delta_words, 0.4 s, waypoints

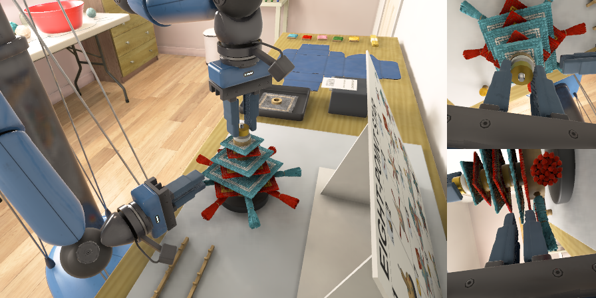R -76 395 432, 72 0 69, 0 100 0, 12. L 17 290 463, 0 100 0, -88 0 -48, 27. Base. Camera 473, -3 59 80, 100 6 0

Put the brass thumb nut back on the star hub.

R right 6 away 5 tipaway 0 L down 1 away 1 tipaway 0 close 27 B500500500
